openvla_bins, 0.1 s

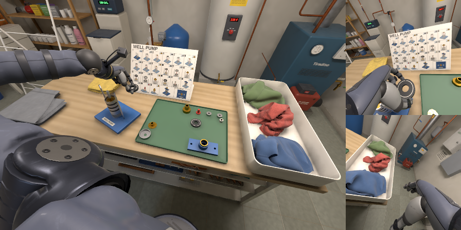R 537 133 300, 0 68 73, 59 -59 55, 96, tips 15 -12 123, 21 106 124, 4 106 125, -13 107 122, -28 104 102. L -191 -130 624, 37 58 73, 19 72 -67, 34, tips 15 -13 124, 16 -80 126, 6 -45 63, -10 -43 56, -22 -42 51. Base. Head 36 47. Camera 584, 0 -68 -73

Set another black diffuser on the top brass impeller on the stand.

128 128 128 128 128 128 255 128 128 128 128 128 128 128 128 128 128 128 128 128 128 128 109 126 127 128 121 121 49 128 128 128 128 128 128 128 128 128 128 128 128 128 128 128 128 128 128 128 128
